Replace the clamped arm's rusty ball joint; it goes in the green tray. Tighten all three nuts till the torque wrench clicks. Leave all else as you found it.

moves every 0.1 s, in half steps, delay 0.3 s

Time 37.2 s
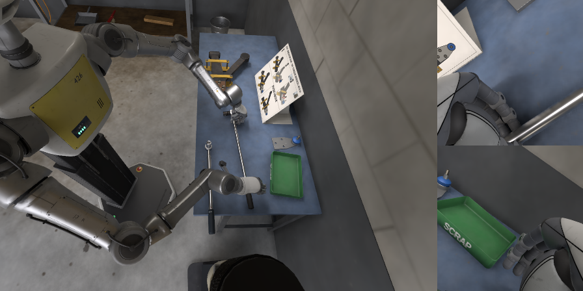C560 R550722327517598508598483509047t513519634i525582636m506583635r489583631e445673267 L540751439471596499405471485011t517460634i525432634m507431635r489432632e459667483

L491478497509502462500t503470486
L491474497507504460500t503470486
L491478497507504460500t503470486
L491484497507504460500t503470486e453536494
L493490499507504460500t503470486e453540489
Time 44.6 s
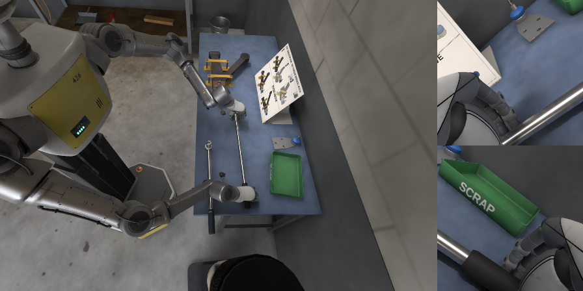C560 R553754328516598509598483507020t515531634i526566636m507567635r489568632e443684286 L542746440496600506400496492022t515469634i525431636m506430635r488428631e452668487

Rt503533487 Lt501497500i500506500m500505500
Rt503533487i496479491 Lt501496500i500506500m500505500
Rt503533487r500493497 L497498500i500501500m501500500
Rt503533487 Lt500497499i499504498m500501499r500501500
Rt503533487 Lt501483494i498511495m500505497r500503499
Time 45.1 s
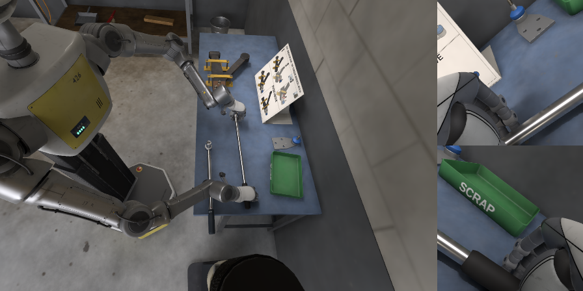C560 R553754328516598509598483507020t515531634i526566636m507567635r489568632e443684286 L542746440495600506400496491012t516465634i525437636m506436636r488428631e452668487

Rt503533487r500494498 L499496499501498499500t503472488i497518492m499510495r500504499
Rt503533487 Lt504468485i496520491m500511495r500505499
Rt503533487 Lt503469486
R496494499t503533487 L497488500t503470487
R496480499500500494500t503533487 L497472500501500496500t503471487i500520492m499510496r500505499
R496458499501500490500t503533487 L496452499501500490500t503470487
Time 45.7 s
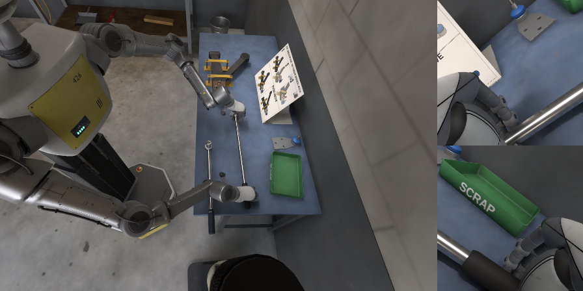C560 R553754328516598509598483508020t515531634i525566635m507567635r489568631e443684285 L542747440496600507401496490007t517461633i523438635m507437635r488429631e452669487

R494432497502500486500t503533487 L494430497501500487500t503470486
R491412497502502483500t503533487 L493408496501502484500t503470486i496518492e494468524
R490394496502502480500t503533487 L494390495502502480500t503470486e494460527
R488388489501504479500t503533487 L498388487501504479500t503470486r500505499e496460524
R482388472502508480500t503533487 L508390474501508482500t503470486e510464515
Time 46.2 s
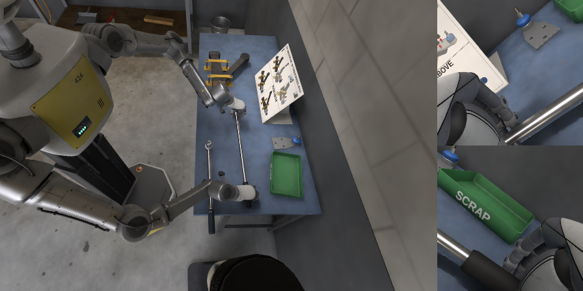C560 R553746328523597509597476507020t515531634i525566635m507567635r489568631e439685279 L542738440502600508400503491007t517462633i527439635m507438635r489430631e449665492

R472400454501512484500t503533487 L519398457500514486500t502470486e527470501
R460412435501518490500t503533487 L531408435501518490500t502470486r500505498e546476486
R452426425500522494500t503533487 L539422424500522494500t502470486e557482474
R450440425501524499500t503533487 L540434420500522497500t502470486e561488467
R454448435500522500500t503533487 L536442427500522500500t502470486e557488466
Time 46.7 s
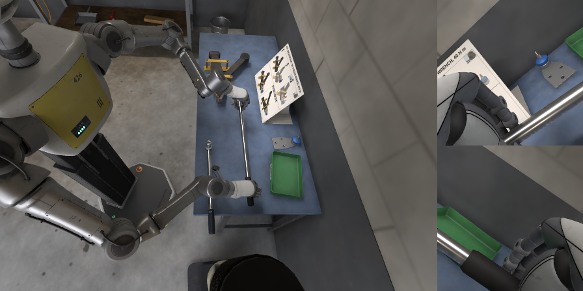C560 R549720322539592507592461500020t515531634i525566635m507567635r489568631e431686266 L546712434518598507402519499007t517462633i525439635m506438635r489431631e452656495

R460456449500518500500t503533487 L529452440500518500500t502470486e549490469
R469466463500512500500t503533487 L520462458499512499500t502470486e536492476
R481480482t503533487 L506478479499506499500t502470486e521494487
R491490495499502501500t503533487 Lt502470486
Rt503533487r500494498 Lt502470486
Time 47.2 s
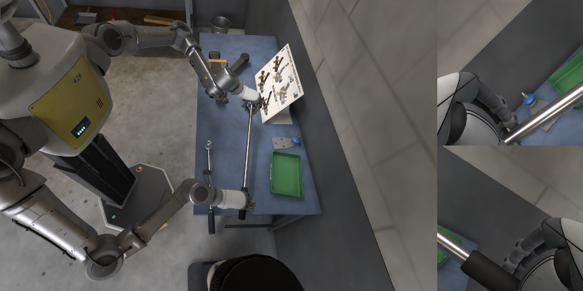C560 R538707305541591501590460483020t515530634i525566635m507567635r489567631e423686257 L556699416521598505403520517007t517462633i525439635m506438635r489431631e465653487

Rt503533487 L497492500t502470486
Rt503533487 Lt502470486
Rt503533487 Lt502470486 B497503498
Rt502533487 Lt502470486 B493507496
Rt502533487 Lt502470486 B488512493
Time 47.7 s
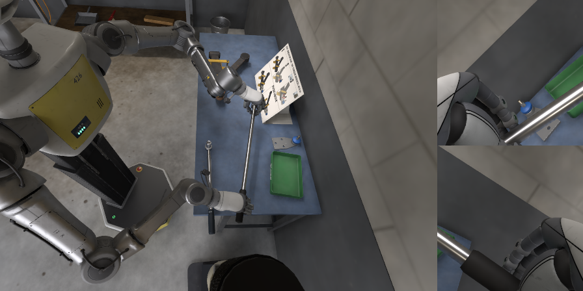C560 R537706304540591500590460482020t515530634i525566635m507567635r489567631e423686257 L557698414521598504404520519007t517462633i525439635m506438635r489431631e465652487

Rt502533487 Lt502470486 B483516491
Rt502533487 Lt502470486 B479521489
Rt502533487 Lt501470486 B475525487
Rt502533487 Lt501470486 B471530484
Rt502533487 Lt501470486 B467533482
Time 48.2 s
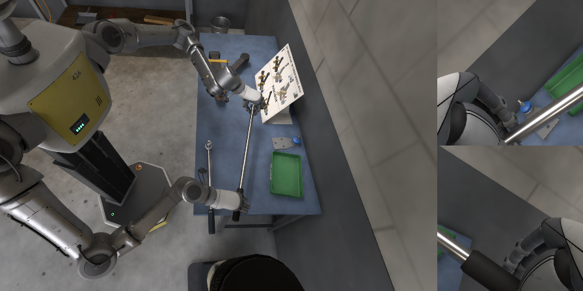C560 R532707307540592499590460480020t515530634i525566635m507567635r489567631e415686263 L554698417521598503404520521007t517462633i525439635m506438635r489431631e463652493

Rt502533487 L494492500t501470486 B464537480
Rt502533487 Lt501470486 B461540478
R494492500t502533487 Lt501470486 B458544477
Rt502533487 Lt501470486 B455546475
Rt502533487 Lt501470486i497517492 B453549474
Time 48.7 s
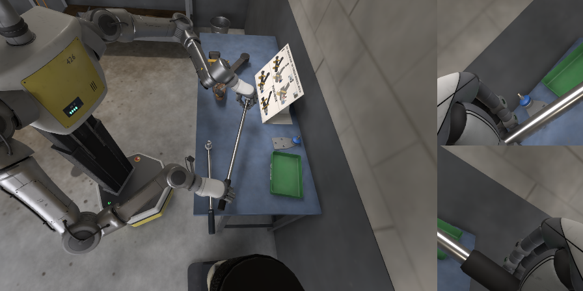C560 R518707317540592496588460474020t515530634i525566635m507567635r489567631e397686282 L546698426521598502406520527007t517462633i525439635m506438635r489431631e460652508

Rt502533487 Lt501470486 B451551473
Rt502533487 Lt501470486 B449553472
Rt502533487 Lt501470487 B447555470
Rt502533487 Lt501470487 B446556470
Rt502533487 Lt501470487 B446556470
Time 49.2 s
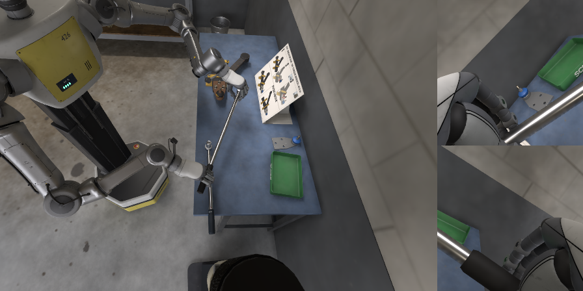C560 R497706335540592493585460466020t515530634i525566635m507567635r489567631e374686312 L535698440522598500409520535007t517462633i524439635m506438635r489431631e458653531

Rt502533487 Lt501470487 B446556470
Rt502533487 Lt501470486 B446557470
Rt502533487 Lt500470486 B446556470
Rt502533487 Lt500470487 B447555470
Rt502533487 Lt500470487 B448554471
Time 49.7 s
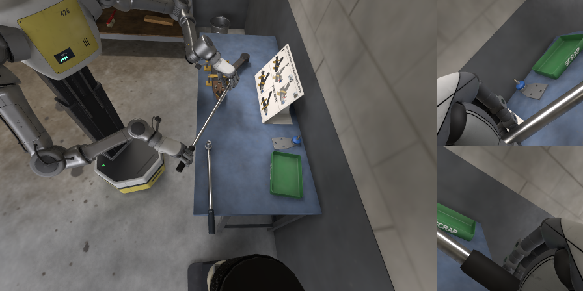C560 R475706357539591488581460457020t515530634i525566635m507567635r489567631e350686348 L524698458521598498413520545007t517462633i524439635m506438635r489431631e457653556

Rt502533487r501493497 Lt500470487 B450553472
Rt502533487 Lt500470487 B451551473
Rt502533487 Lt500470487 B454548474
R496494499t502533487r500495498 Lt500470486i498517493 B456545476
Rt502533487i497480492m500491497 Lt500470486 B459542478
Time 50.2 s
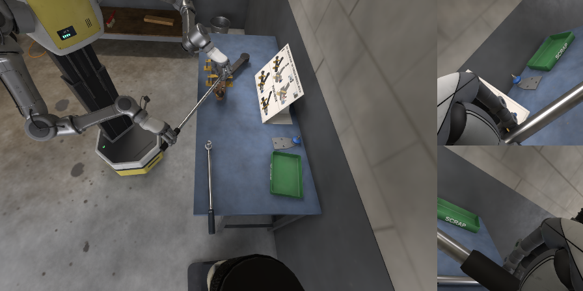C560 R457706381537591484576460449020t515530634i525566635m507567635r489567631e331686384 L516698476521598496418520553007t517462633i524439635m506438635r489431631e459653580

Rt502533487 Lt500470486 B462539479
Rt502533487 Lt500470487 B466535481
Rt502533487 Lt500470487 B469531483
Rt502533487 Lt500470487 B473528485
Rt502533487 Lt499470486 B477524487
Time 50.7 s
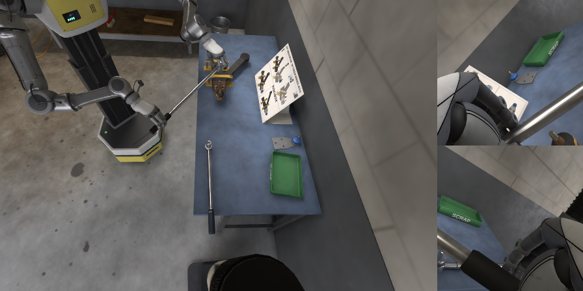C560 R444706401536591481572460443020t515530634i526566635m507567635r490567631e320686413 L511698491521598494423520560007t517462633i524439635m506438635r489431631e462653599

Rt502533487m499491496 Lt499470486 B481519490
Rt502533487 Lt499470486 B485514492
Rt502533487 Lt499470486m499508496 B490510494
Rt502533487 Lt499470487i498516493 B495506497
Rt502533487 Lt499470487
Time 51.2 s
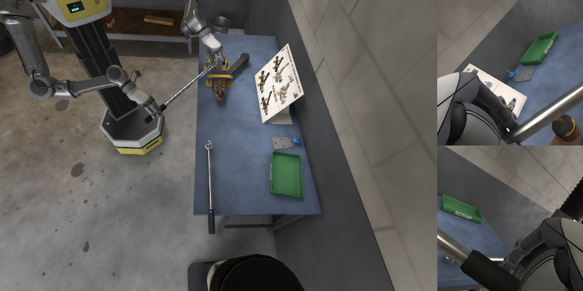C560 R437706414535591480569460440020t515530634i526566635m507567635r490567631e314686430 L508698500520598493425520564007t517462633i524439635m506438635r489431631e465653609

Rt502533487 Lt499470486
Rt502533487 Lt499470486
Rt502533487 Lt499470486
Rt502533487 Lt499470486
Rt502533487 Lt499470486
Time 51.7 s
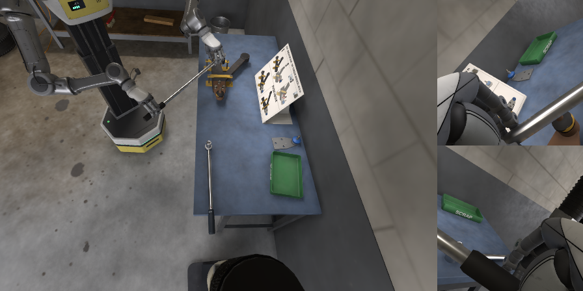C560 R436707415535592480569460439020t515530634i526566635m506567635r490567631e314686432 L508698501520598493426520564007t517462633i525439635m506438635r489431631e465653610

Rt502533487 Lt499470486
Rt502533487 Lt499470486
Rt502533487 Lt498470486
Rt502533487i496479492 Lt498470486
Rt502533487 Lt498471486
